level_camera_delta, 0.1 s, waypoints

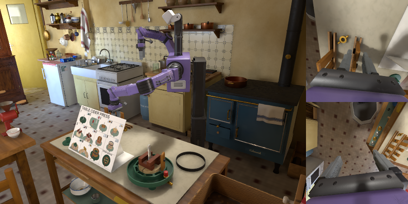R -106 307 1944, 0 100 0, -14 0 -99, 94. L -292 673 1454, 0 100 0, -61 0 -79, 34. Base. Camera 794, -1 35 94, 100 4 0

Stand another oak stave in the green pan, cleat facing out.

R500500500 L500511499500501500500 B500500500
